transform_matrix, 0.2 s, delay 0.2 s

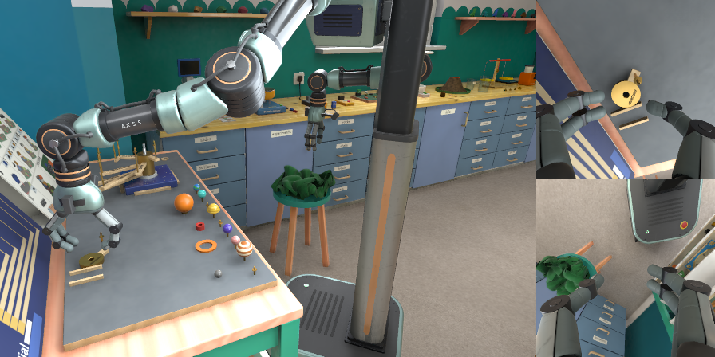R 175 -254 47, 0 -4 -100, 13 99 -3, 60, tips 0 -39 146, 12 38 146, -12 38 146. L 423 610 50, 0 0 -100, -94 -35 0, 51, tips 0 35 131, 12 -34 133, -12 -33 132. Base. Camera -139 1081 477, 33 -86 -39, -93 -36 1
right matrix: -0.992 0.127 0.003 0.175 0.127 0.991 -0.035 -0.254 -0.007 -0.035 -0.999 0.047; gripper: 0.060; thumb: 0.000 -0.039 0.146; index: 0.012 0.038 0.146; middle: -0.012 0.038 0.146
left matrix: 0.345 -0.939 0.003 0.423 -0.939 -0.345 -0.005 0.610 0.005 -0.001 -1.000 0.050; gripper: 0.051; thumb: 0.000 0.035 0.131; index: 0.012 -0.034 0.133; middle: -0.012 -0.033 0.132
base: 0.000 0.000 0.000

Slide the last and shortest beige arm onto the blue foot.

right matrix: -0.992 0.127 0.003 0.175 0.127 0.991 -0.034 -0.254 -0.007 -0.034 -0.999 0.047
left matrix: 0.366 -0.931 0.006 0.423 -0.931 -0.366 0.000 0.610 0.002 -0.006 -1.000 0.020; thumb: 0.000 0.034 0.132; middle: -0.012 -0.033 0.133
